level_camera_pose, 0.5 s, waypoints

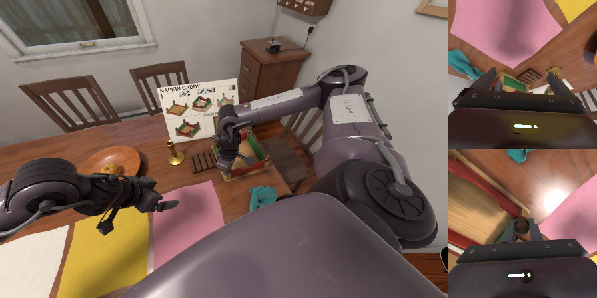R 17 583 332, 0 100 0, -45 0 -89, 27. L -207 486 188, 24 91 35, -83 0 56, 110. Base. Head -33 52. Camera 670, 0 79 61, 100 0 0
R504646333500600500455500411027 L448621297524591535417500556110 B500500500 E500500

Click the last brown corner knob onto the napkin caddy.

R504645333500600500455500411038
